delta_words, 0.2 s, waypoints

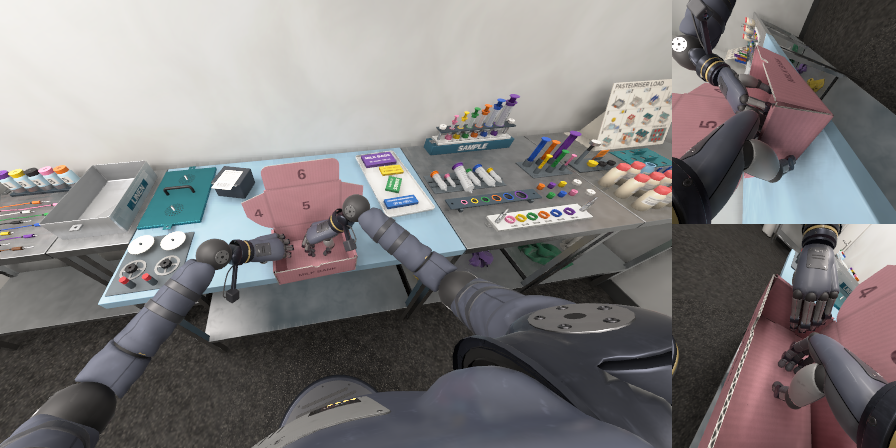R -54 615 402, -1 100 1, -100 -1 0, 24, tips 15 28 123, 20 67 125, 4 69 125, -13 70 122, -28 72 110. L -183 604 388, -4 86 51, -98 6 -19, 20, tips 16 -32 123, 21 -68 125, 4 -66 125, -13 -63 122, -27 -64 109. Base. Head -19 50. Camera 1492, 0 76 65, 100 0 0

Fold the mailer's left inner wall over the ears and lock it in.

R right 2 down 10 near 1 tipright 1 open 5t500495501i500502500m500501500l500500500 L left 5 away 3 tipaway 1 cw 1 tipright 2 close 20t499483495i499514496m500507498r501506498l500501500 B500500500 E501500
